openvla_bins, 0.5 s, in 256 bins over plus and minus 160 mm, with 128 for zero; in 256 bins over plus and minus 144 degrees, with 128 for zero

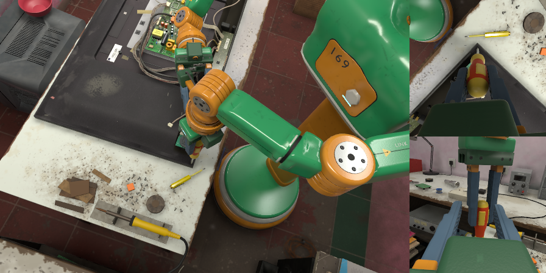R -11 -63 649, 12 92 -38, -99 8 -13, 42. L -17 20 664, -12 37 92, -84 46 -30, 25. Camera 771, 11 -39 -92

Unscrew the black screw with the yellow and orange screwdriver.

128 128 128 128 128 128 133 129 127 128 134 108 78 0
